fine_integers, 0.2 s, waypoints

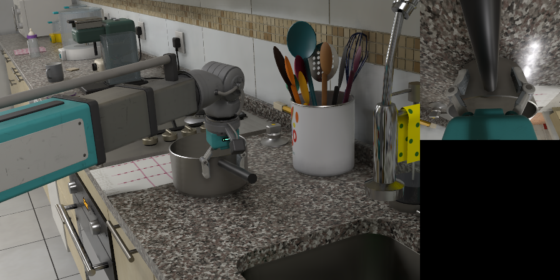R 367 -601 59, 14 -1 -99, 7 100 0, 61. Camera -632 -172 486, 88 -36 -31, -40 -91 -8
36676,-60066,5908,1079,30028,-66,6120

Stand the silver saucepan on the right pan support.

37471,-60142,5991,1091,30014,-65,3481
